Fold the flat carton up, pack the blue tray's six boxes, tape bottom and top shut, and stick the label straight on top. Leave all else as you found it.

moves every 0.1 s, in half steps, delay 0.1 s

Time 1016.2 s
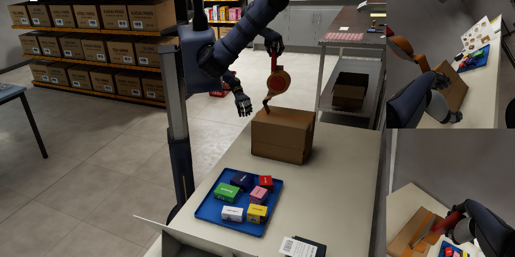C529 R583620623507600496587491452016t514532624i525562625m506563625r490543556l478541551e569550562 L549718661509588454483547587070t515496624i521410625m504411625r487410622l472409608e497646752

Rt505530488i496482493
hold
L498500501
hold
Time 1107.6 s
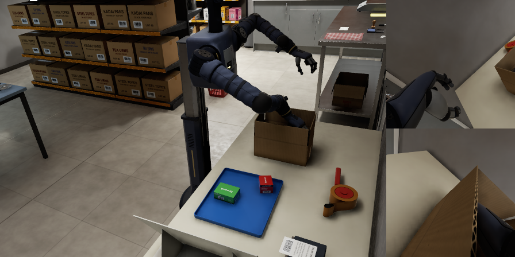C529 R616734621500600500590500456091t514494625i522600625m504599626r487600621l472599605e558655566 L643668681525594478429534562050t515486625i524421625m506421625r490460566l479461560e586614781

R500494500
R500462500
R498424501e508460480
R493396498e509442471
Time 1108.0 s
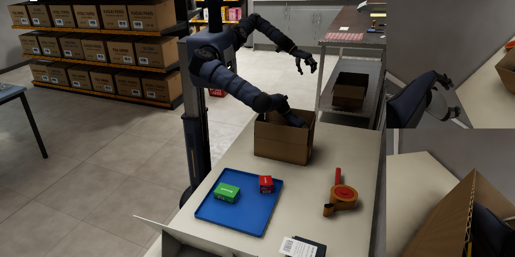C529 R616729621500600500590500456091t515494625i522600625m504599626r487600621l472600605e559651563 L643669681525594478429534562050t515486625i524421625m506421625r490460566l479461560e586614781

R486382497e506436468
R482376496e502436470
R475380494500494500500e494438466
R459408474501478502500e469440445
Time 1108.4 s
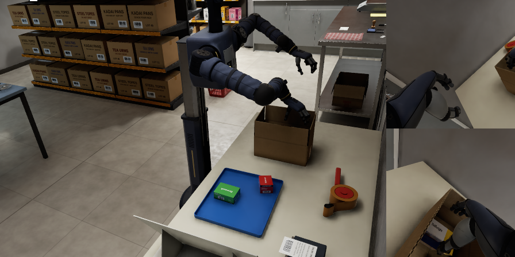C529 R613703620500600500590500457091t515494625i522600625m504599626r487600621l472600605e559638556 L643668681525594478429534562050t515486625i524421625m506421625r490460566l479461560e586614781

R442442453501462502500
R424472432500456500500
R414492416500458500500
R432500406501460502500e361468416
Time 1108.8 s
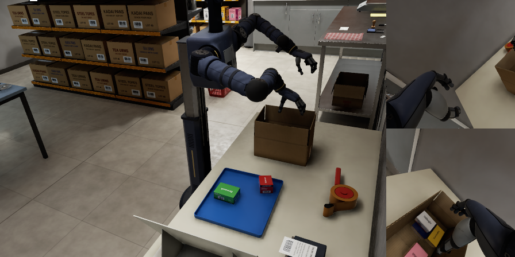C529 R600692609501600500598499482091t515494625i522600625m504599626r487600621l472600605e539629537 L644669681525594478429534562050t515486625i524421625m506421625r490460566l479461560e586614781

R455500399501462502500e362460435
R456500390501464502500e353460451
R440500388501466502500e340464464
R423500394500468500500e338472482
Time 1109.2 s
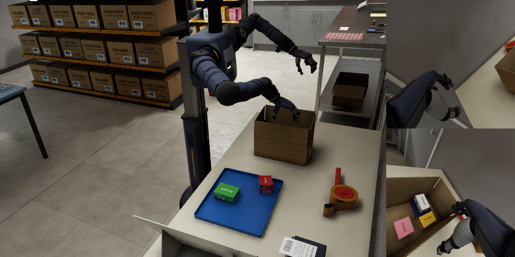C529 R588693586499600500599501510091t515494625i522600625m504600626r487600621l472600605e506621525 L644668681525594478429534562050t515486625i524421625m506421625r490460566l479461560e586614781

R410500405500470500500e344482499
R402500418500470500500e350492514
R396502431500470500500e351508530
R390502444501470502500e355518546
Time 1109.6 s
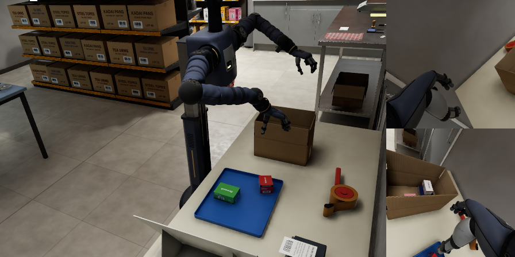C529 R568693567500600500595500532091t515494625i521600625m504600626r487600621l472600605e473619528 L643668681525594478429534562050t515486625i524421625m506421625r490460566l479461560e586614781

R380500456499468503500e363520562
R375500460499464503500e375524571
R384502449501462502500
R396510429501462502500
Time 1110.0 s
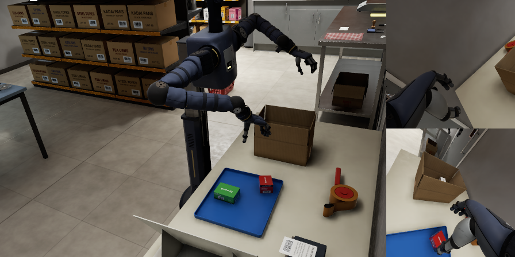C529 R543692556501600500584500554091t515494625i521600625m504600626r487600621l472600605e446624542 L643668681525594478429534562050t515486625i524421625m506421625r490460566l479461560e586614781

R405526420501462502500
R414544422501462504500
R429572434499466504500e513502489
R446596450499470503500e537494467
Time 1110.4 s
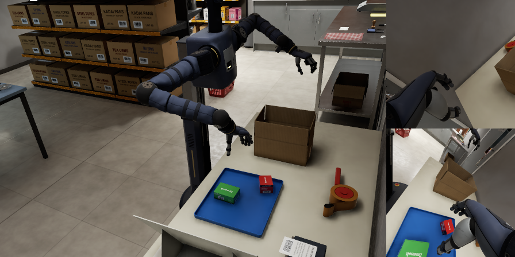C529 R524699540501600501567499574091t515494625i521600625m504600626r487600621l472600605e442626546 L643668681525594478429534562050t515486625i524421625m506421625r490460566l479461560e586614781

R462612467499474503500e562478448
R475622479499480503500e587476434
R486626486498482501500e605492437
R490614491498484501500e601514449
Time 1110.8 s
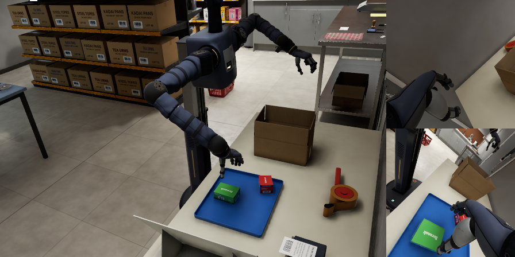C529 R517724534500600501554499584091t515494625i521600625m504600626r487600621l472600605e459622534 L643668681525594478429534562050t515486625i524421625m506421625r490460566l479461560e586614781

R494568496e559518476
hold
hold
hold
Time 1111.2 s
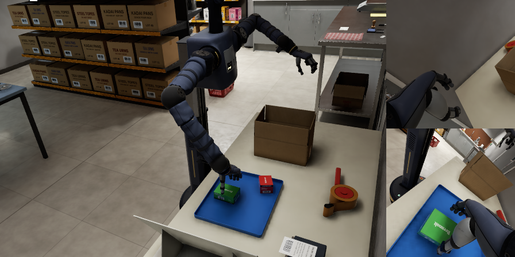C529 R516737533499600500549500587091t515494625i521600625m504600626r487600621l472600605e467625530 L644669681525594478429533562050t515486625i524421625m506421625r490460566l479461560e586614781

hold
hold
R502500499
R502500499
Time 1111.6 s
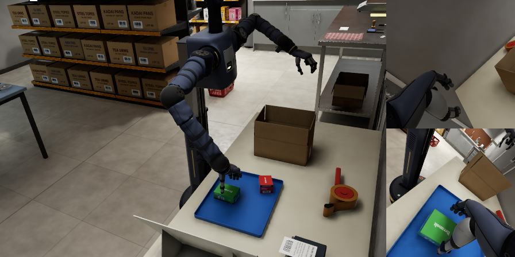C529 R516737533500600500549500587091t515494625i521600625m504600626r487600621l472600605e467625530 L643669681525594478429534562050t515486625i524421625m506421625r490460566l479461560e586614781

hold
hold
hold
R500522500
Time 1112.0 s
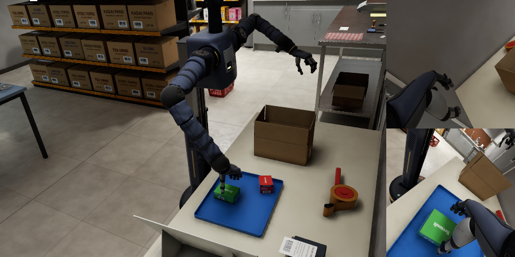C529 R516736533500600500549500587091t515494625i521600625m504600626r487600621l472600605e467625530 L643668681525594478429534562050t515486625i524421625m506421625r490460566l479461560e586614781

R500544500e531522493
R500552500e533532492
R498548501e525530497
R500530500
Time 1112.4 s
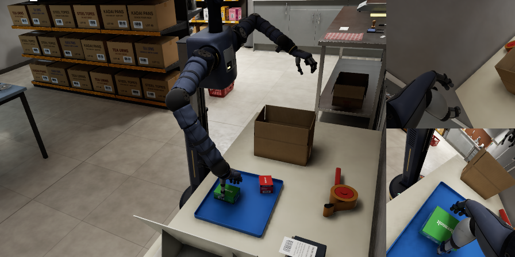C529 R516745533500600500549500587091t515494625i521600625m504600626r487600621l472600605e474630529 L643668681525594478429534562050t515486625i524421625m506421625r490460566l479461560e586614781

hold
hold
hold
hold
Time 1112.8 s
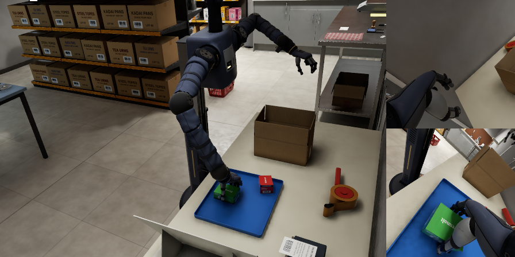C529 R516748533500600500549500587091t515494625i521600625m504600626r487600621l472600605e474631529 L643669681525594478429534562050t515486625i524421625m506421625r490460566l479461560e586614781

hold
hold
R498498501
hold
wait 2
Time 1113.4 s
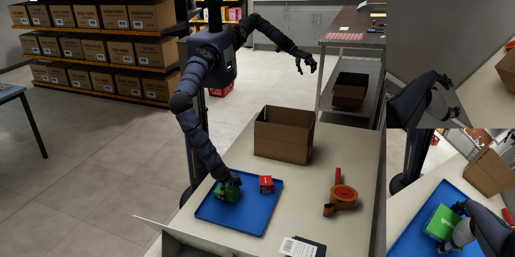C529 R516748533500600500549500587091t515494625i521600625m504600626r487600621l472600605e474631529 L643668681525594478429534562050t515486625i524421625m506421625r490460566l479461560e586614781

Rt500504500i500494501m500496500r500494500l500496502
hold
Ri500495500m500496500r500494500l500496502
Rt500503500i500497500m500495500r500494500l500496502
Rt500503500i500497500r500494500l500496502
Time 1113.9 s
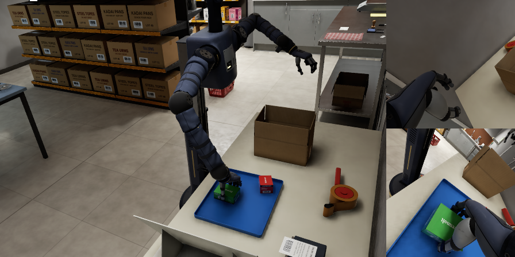C529 R516748533500600500549500587080t515498625i521593626m505594626r487592621l472595607e474631529 L643668681525594478429534562050t515486625i524421625m506421625r490460566l479461560e586614781

Rt500503500i500496500m499495500r500494500l500496502
Rt500503500m499495500r500494500l500495501
Rt500498500i500496500m500495500r500499500l500495501
Ri500496500m500495500l500494500
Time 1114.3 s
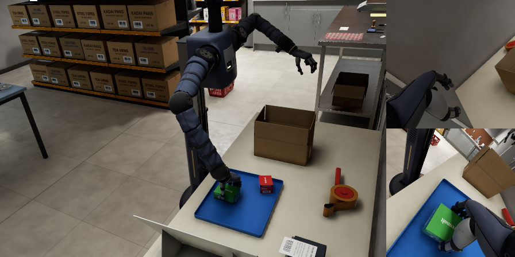C529 R516748533500600500549500587073t515500625i521589626m504588626r487587621l473588609e474631529 L643668681525594478429534562050t515486625i524421625m506421625r490460566l479461560e586614781

Ri500496500m500495500l500494500
Rt500499500i500496500m500500499l500495500
Ri500496500m500501500l499500500
Rt500501500i499500500m500499500l500499500
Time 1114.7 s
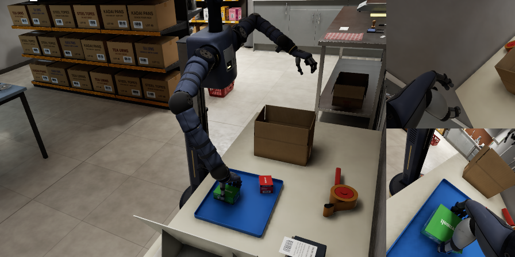C529 R516748533500600500549500587074t515496624i521585626m504586625r487587621l472583609e474631529 L643668681525594478429534562050t515486625i524421625m506421625r490460566l479461560e586614781

Rt500512502i500496500m500496500r500498500
Rt501524501i500490499m500493499r500497500l500498500
Rt501530500i500486499m500492499r500496500
R500500500r500496500
Ri500484498m501491498l500496501
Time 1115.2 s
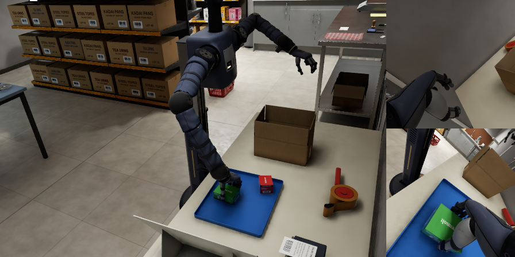C529 R516748533500600500549500587069t516501625i521585625m504585625r487584621l472583609e474631529 L643668681525594478429534562050t515486625i524421625m506421625r490460566l479461560e586614781

Rt499526499r501496500
hold
Rt499527499i499485499m500492499l501498500
R500480500
R500442500
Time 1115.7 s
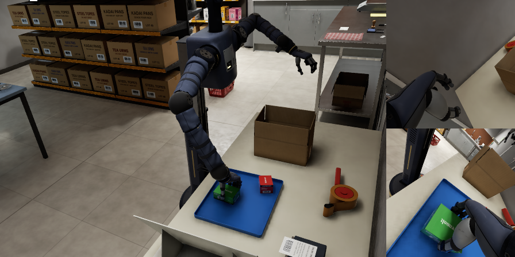C529 R516746533500600500549500587069t516500625i521584625m504584625r488583621l473582609e473630529 L643669681525594478429534562050t515486625i524421625m506421625r490460566l479461560e586614781

R501408502500502500500
R502390506500506500500
R506384506500510500500
R507382508500512500500
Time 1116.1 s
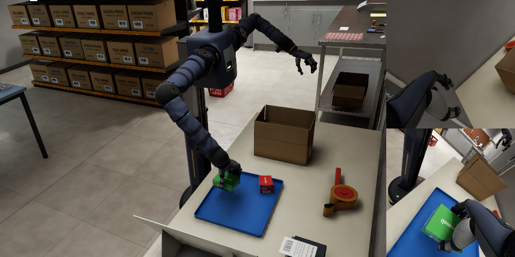C529 R516724534500600499553500585069t516500625i521584625m504584625r488583622l472582609e457620535 L643668681525594478429534562050t515486625i524421625m506421625r490460566l479461560e586614781

R513384512502516499500t498527500i500485499r500497500
R519386518503520501500
R531396533501524502500
R546410551500528500500
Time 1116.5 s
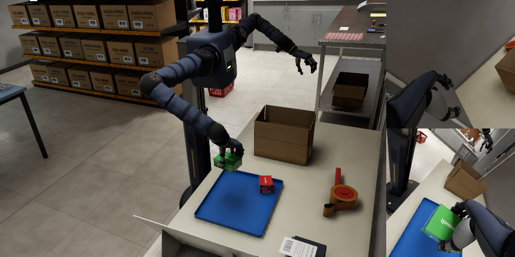C529 R520700538500600500564501576069t515500625i521584626m504584625r488583622l473582609e445613543 L643668681525594478429534562050t515486625i524421625m506421625r490460566l479461560e586614781

R562432567502534499500
R572456576502538499500
R585476565500540500500
R600490540500540500500
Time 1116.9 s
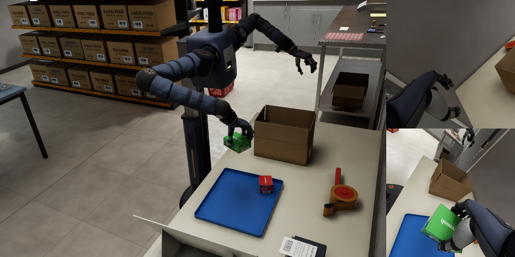C529 R536689553499600499582501557069t515500625i521584626m504584625r488583622l473582609e445611543 L643668681525594478429534562050t515486625i524421625m506421625r490460566l479461560e586614781

R614496527502538499500
R625500527502538499500
R629500538501538497500t498527499i500486499
R628498554499536498500
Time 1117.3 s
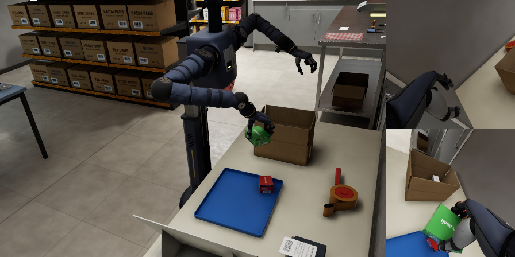C529 R561689560499600500595500532069t515500625i521584626m504584625r488583622l473582609e465621531 L643668681525594478429534562050t515486625i524421625m506421625r490460566l479461560e586614781

R624498572500534500500
R621500599498536501500
R615500624497538499500e698572501
R593500641497540499500
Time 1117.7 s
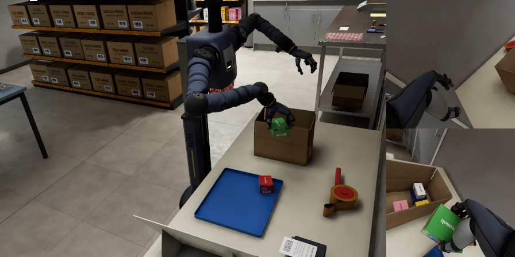C529 R587689580499600501600501506069t515500625i521584626m504584625r488583622l473582609e501636527 L643668681525594478429534562050t515486625i524421625m506421625r490460566l479461560e586614781

R565498644497540499500
R530500636499542498500
R505500619500546500500e644544586
R490500589498550501500e618530585
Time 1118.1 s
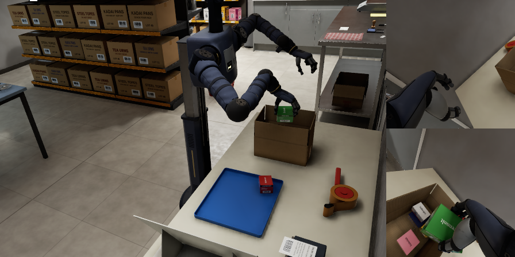C529 R595689609500600501597500475069t515500625i521584626m504584625r488583622l473582609e536649542 L644669681525594478429534562050t515486625i524421625m506421625r490460566l479461560e586614781

R487498558498548501500e586528578
R489502529498532501500
hold
hold
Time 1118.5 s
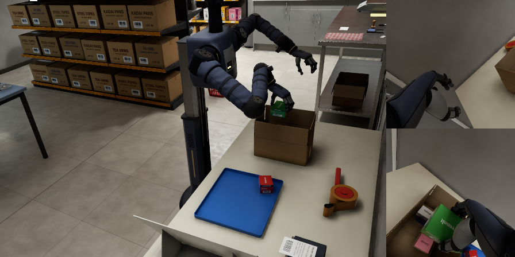C529 R593689617500600500588500452069t515500625i521584626m504584625r488583622l473582609e548653552 L644669681525594478429534562050t515486625i524421625m506421625r490460566l479461560e586614781

hold
hold
hold
R499538496500496500500
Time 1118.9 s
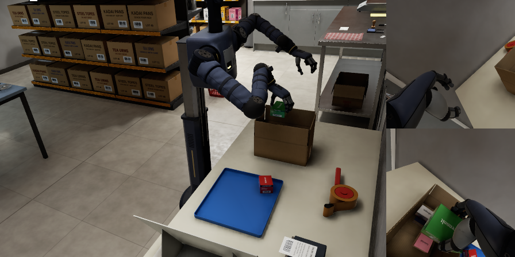C529 R593689617500600500588500453069t515500625i521584626m504584625r488583622l473582609e548653552 L643668681525594478429534562050t515486625i524421625m506421625r490460566l479461560e586614781

R495580491500492500500
R489596487500490500500e456530484
R490594489500492500500e462526488
R489590493e469528496
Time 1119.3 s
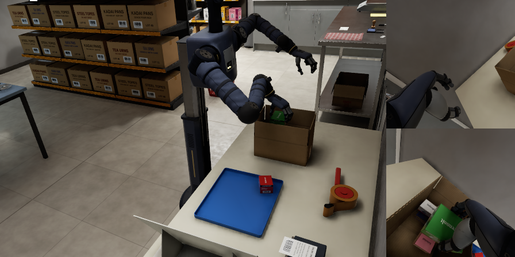C529 R592707615500600499591500458069t515500625i521584626m504584625r488583622l473582609e540659550 L643668681525594478429534562050t515486625i524421625m506421625r490460566l479461560e586614781

R489584498e473530501
R492574501e479528506
R494568500e484524508
R496560499e488522509
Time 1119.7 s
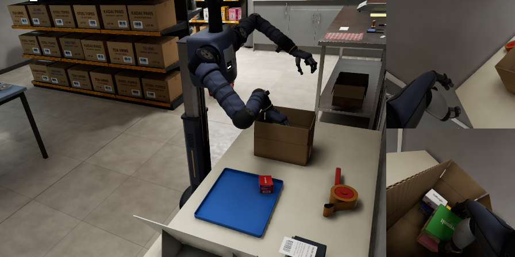C529 R590725615500600499591500458069t515500625i521584626m504584625r488583622l473582609e535665551 L643669681525594478429534562050t515486625i524421625m506421625r490460566l479461560e586614781

R499552498e490518508
R500540500e492514507
R501526502e495508504
R498514501
